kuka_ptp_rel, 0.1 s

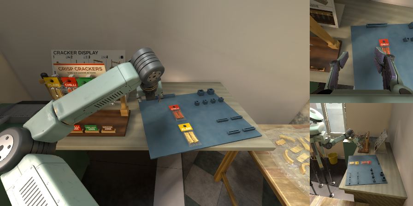R joints -39 95 59 122 102 98 -68, 698 -174 170, 57 -19 -80, -23 -97 7, 71. Torso joints 606. Base. Head -20 36. Camera 238 -30 492, 76 -28 -59, -34 -94 0

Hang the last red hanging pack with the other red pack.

PTP_REL {A1 3.83, A2 2.42, A3 2.54, A4 -4.97, A5 -3.10, A6 0.19, A7 -0.70}
